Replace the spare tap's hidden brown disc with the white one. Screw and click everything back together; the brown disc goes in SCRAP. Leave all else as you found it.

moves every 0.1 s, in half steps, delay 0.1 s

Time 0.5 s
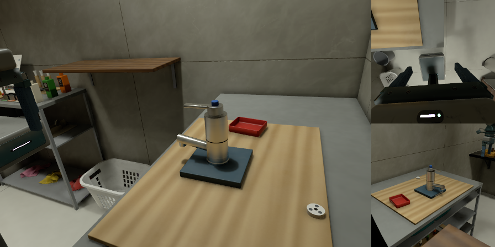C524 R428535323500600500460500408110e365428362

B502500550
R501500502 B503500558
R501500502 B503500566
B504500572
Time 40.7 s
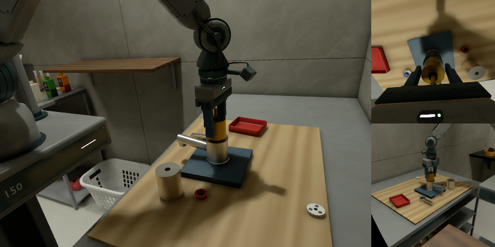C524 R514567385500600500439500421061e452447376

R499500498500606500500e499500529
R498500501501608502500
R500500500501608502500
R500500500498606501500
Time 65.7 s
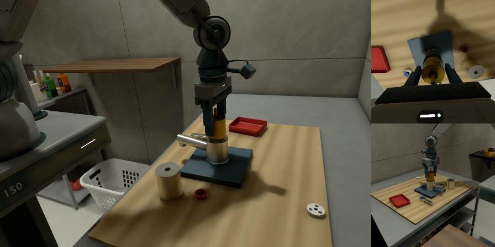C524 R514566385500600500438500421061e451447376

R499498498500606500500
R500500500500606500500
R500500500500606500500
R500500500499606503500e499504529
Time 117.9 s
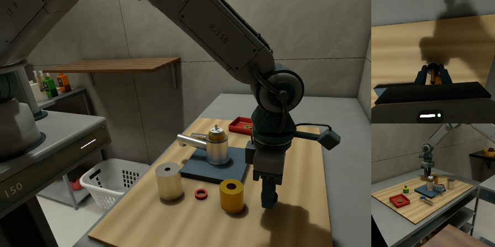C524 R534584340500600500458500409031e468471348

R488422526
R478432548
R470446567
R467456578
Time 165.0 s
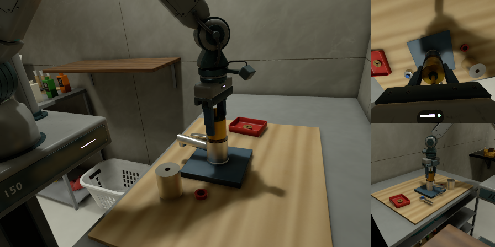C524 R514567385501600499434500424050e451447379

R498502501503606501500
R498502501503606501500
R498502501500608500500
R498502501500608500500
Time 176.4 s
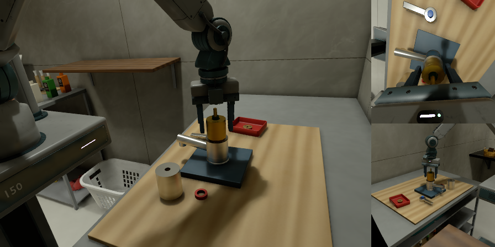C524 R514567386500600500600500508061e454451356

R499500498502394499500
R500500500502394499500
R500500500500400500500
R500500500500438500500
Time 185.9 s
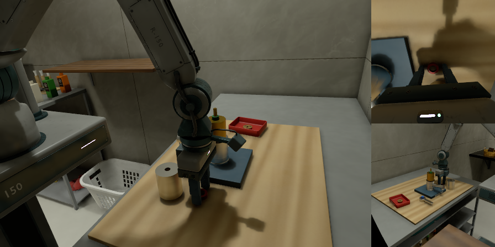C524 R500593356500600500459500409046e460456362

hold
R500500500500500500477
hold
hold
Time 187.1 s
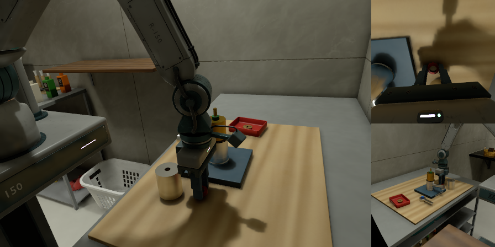C524 R501590356500600500459500409029e458454362

R502410508
R507404519
R514404531
R519410540
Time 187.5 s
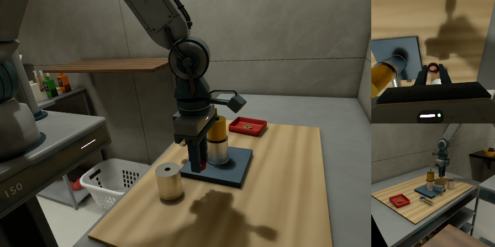C524 R501571358500600500459500409029e447444365

R523420547
R523432549
R520450546
R520468542
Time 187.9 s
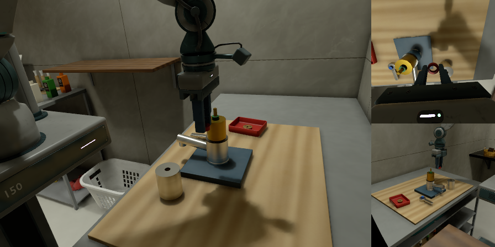C524 R506553367500600500459500409029e439438370

R519484540
R520490542
R521494543
R519498544
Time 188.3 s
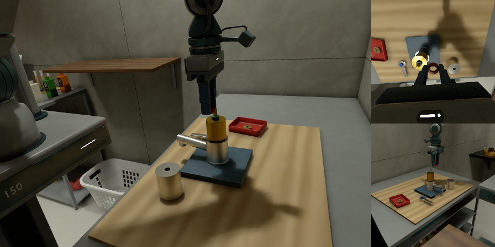C524 R510548376500600500459500409029e439438374

R516502539
R513502530
R508502514
R503500505
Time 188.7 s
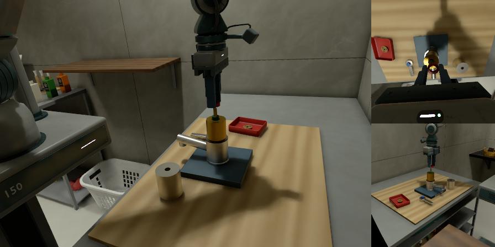C524 R514548385500600500459500409029e442440377

hold
hold
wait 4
R500502500
R500504500
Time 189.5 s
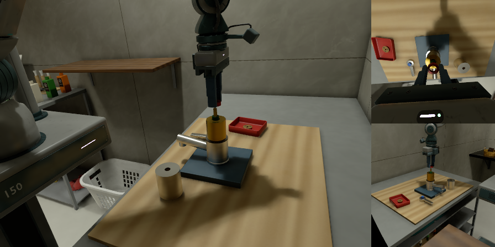C524 R514549385500600500459500409029e442440377

R500508500
R500510500
R500512500
R500510500
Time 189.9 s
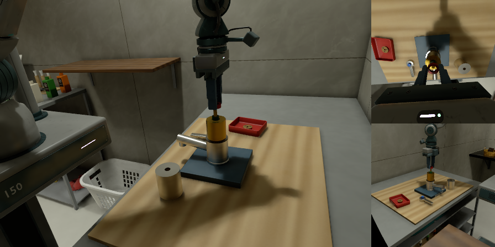C524 R514550385500600500459500409029e443441377

R499510498
R499510498
R500510500
R500510500
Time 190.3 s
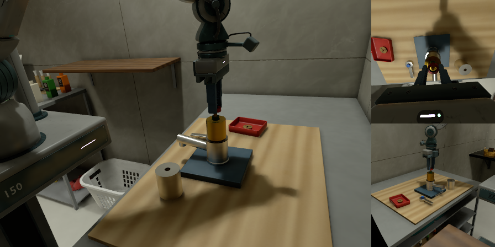C524 R514552385500600500459500409029e444441377

R500510500
R500512500500502500500
R500512500
R500510500
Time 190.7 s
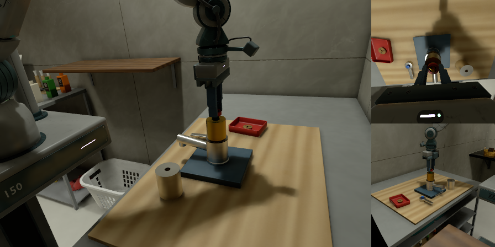C524 R514555385500600500458500409029e445442378

R500510500
R499510498
R500512500
R500514500
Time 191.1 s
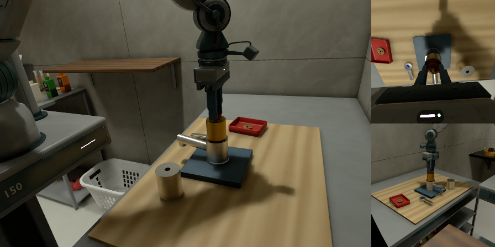C524 R514557385500600500458500409029e446443378

R500514500
R500512500
R500500500
hold
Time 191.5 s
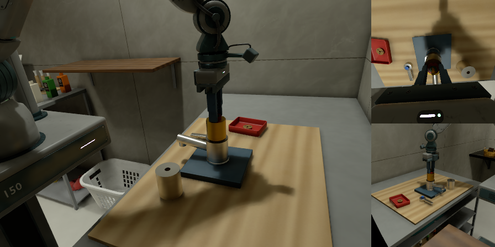C524 R514558385500600500458500409029e447444378

hold
hold
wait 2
R500500500500500500512
hold
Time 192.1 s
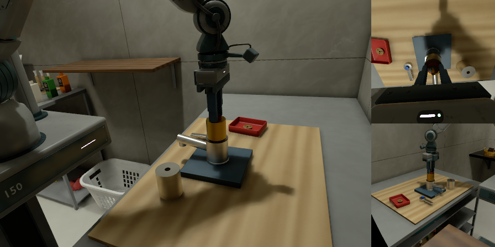C524 R514558385500600500458500409029e447444378

hold
hold
R499492498
R499480498
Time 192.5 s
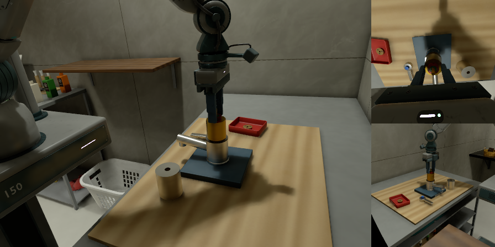C524 R514558385500600500458500409041e447444378

R499462498
R496442498
R483442487
R459462471
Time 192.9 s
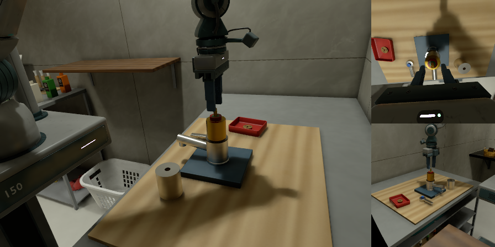C524 R514550385500600500458500409041e443440377

R440490454500500500533
R431514446
R428534445
R433550449
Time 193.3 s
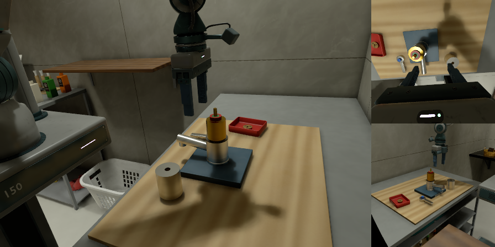C524 R500548375500600500458500409074e433434374

R436560452
R440566454
R449568461
R462566471
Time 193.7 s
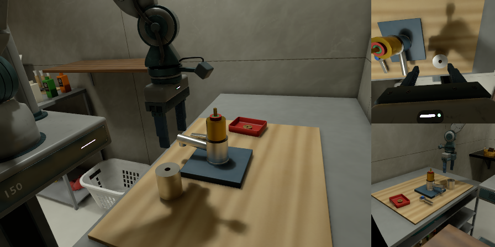C524 R488560366500600500458500409074e432434369

R476556484
R490540492
R496524498
R497510499
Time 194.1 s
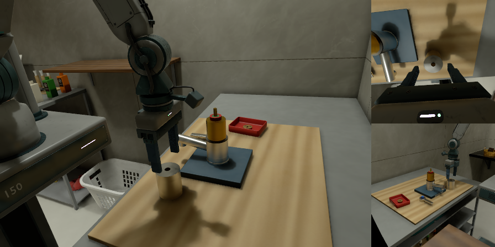C524 R482572362500600500458500409074e438437367

R500502500
hold
hold
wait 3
R500510500
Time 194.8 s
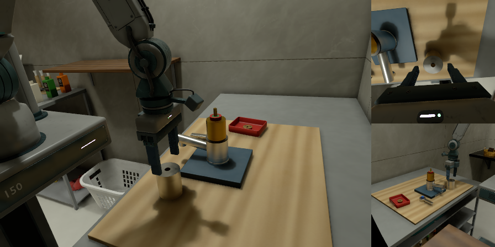C524 R482573362500600500458500409074e439438367

R498524501
R498536501
R500542500
R500540500
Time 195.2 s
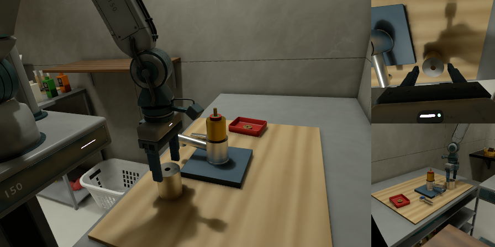C524 R482579362500600500458500409074e443440366

R500532500
R500522500
R499516498
hold
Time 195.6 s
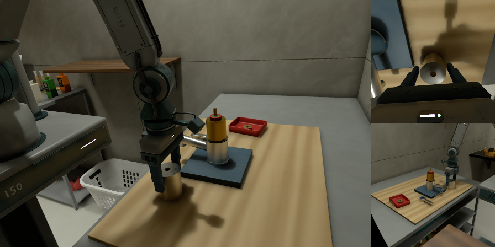C524 R482585362500600500458500409074e449445366

R500502500
R500500500500500500477
hold
hold
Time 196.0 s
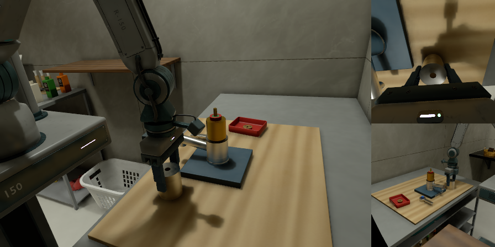C524 R482586362500600500458500409057e450446366

hold
hold
R500500500500500500492
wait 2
R500486500
R500468500
R498446501
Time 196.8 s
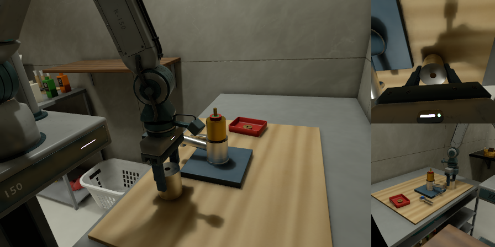C524 R482585362500600500458500409057e449445366

R500428500
R508414505
R516408511
R527412521
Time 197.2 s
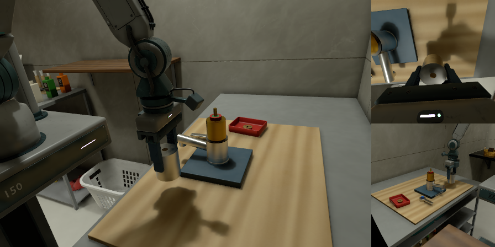C524 R483573362500600500458500409057e437437367

R539416530
R548418534
R550422538
R555432542
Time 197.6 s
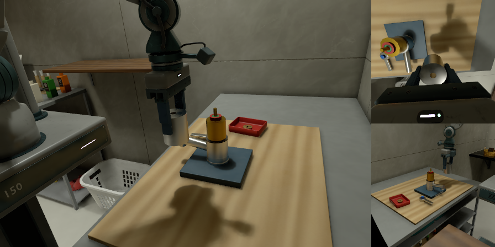C524 R491551368500600500458500409057e428432370

R560444546
R567462551
R569478550
R559496544
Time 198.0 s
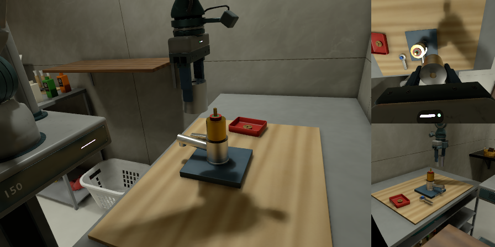C524 R504539378500600500458500409057e430433374

R543512533
R523526519
R511536507
R504536502
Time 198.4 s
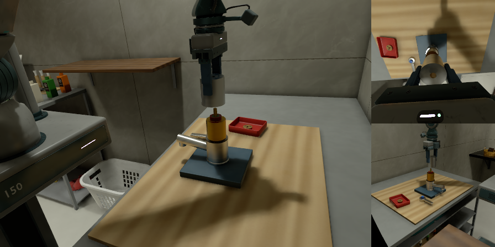C524 R513541385500600500458500409057e438437376

R500528500
R499516498
R499504498
hold
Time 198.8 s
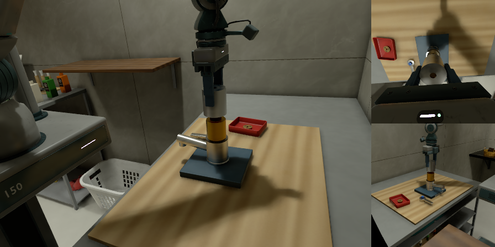C524 R514547385500600500458500409057e441439377

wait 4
R500500500
R500502500
R500504500
R500508500
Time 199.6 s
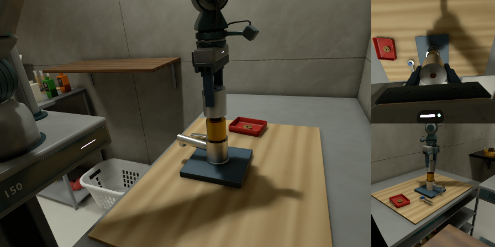C524 R514547385500600500458500409057e442439377

R500510500
R500510500
R500510500
R500510500
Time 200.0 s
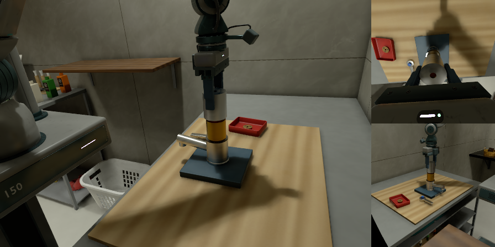C524 R514549385500600500458500409057e442440377

R500510500
R500510500
R500510500
R499510498
